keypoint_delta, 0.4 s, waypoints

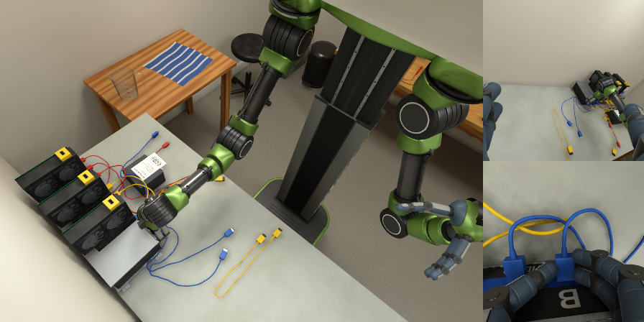R -227 1023 359, 2 99 -13, 79 -10 -60, 13, tips 0 -14 144, 12 17 146, -12 16 146. L 427 589 208, -91 30 -29, -39 -34 86, 126, tips 0 75 145, 12 -74 147, -12 -74 147. Base. Camera 1934, 6 83 55, 100 -7 0

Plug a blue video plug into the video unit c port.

R502500501494501501501500495t500498500i500503501m500503501 L500500501500500498501500499 B499501500
